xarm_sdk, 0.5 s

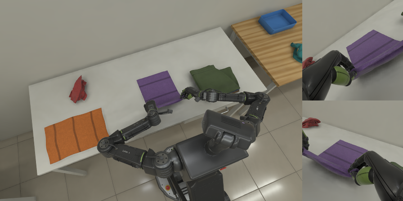R 420 -93 917, 6 49 -87, 99 11 13, 0, tips 12 51 119, 21 55 125, 2 59 127, -13 49 122, -27 51 109. L 421 121 914, 14 -14 -98, -99 6 -15, 0, tips 17 -47 121, 16 -62 125, 4 -56 124, -13 -53 121, -28 -55 110. Base. Camera -37 288 2066, 41 -13 -90, -35 -94 -2
right.set_servo_cartesian([420.5, -92.6, 916.9, 171.5, -28.3, 100.3])
right.set_gripper_position(0)
right.move_thumb(11.8, 51.2, 119.5)
right.move_index(20.9, 54.8, 125.4)
right.move_middle(1.7, 58.7, 127.2)
right.move_ring(-12.7, 49.1, 122.0)
right.move_little(-27.4, 50.6, 109.0)
left.set_servo_cartesian([421.2, 120.8, 914.1, -171.3, -7.4, -94.4])
left.set_gripper_position(0)
left.move_thumb(16.6, -46.5, 120.9)
left.move_index(16.2, -61.8, 125.4)
left.move_middle(3.8, -56.0, 124.4)
left.move_ring(-12.7, -53.3, 121.4)
left.move_little(-27.7, -55.2, 109.6)
base.move(0.0, 0.0, 0.0)

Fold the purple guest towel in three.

right.set_servo_cartesian([415.4, -92.8, 912.8, 172.3, -28.2, 99.9])
right.move_thumb(20.6, 78.0, 102.4)
right.move_index(19.5, 31.9, 114.2)
right.move_middle(4.3, 42.6, 118.5)
right.move_ring(-12.6, 48.9, 121.9)
right.move_little(-27.4, 50.5, 109.0)
left.set_servo_cartesian([416.2, 120.7, 909.1, -171.6, -7.3, -94.4])
left.move_thumb(20.5, -76.7, 101.8)
left.move_index(19.9, -37.2, 115.1)
left.move_middle(4.8, -46.8, 119.9)
left.move_ring(-12.7, -53.7, 121.4)
left.move_little(-27.6, -55.1, 109.6)
